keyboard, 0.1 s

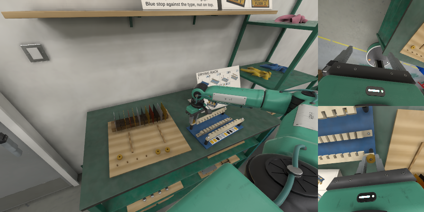R 211 540 536, 0 100 -1, -85 0 -53, 26. L -508 363 186, 0 100 0, 85 0 53, 110. Base. Head -32 38. Camera 627, 0 62 78, 100 0 0

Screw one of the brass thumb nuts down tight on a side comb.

R> e6 x11
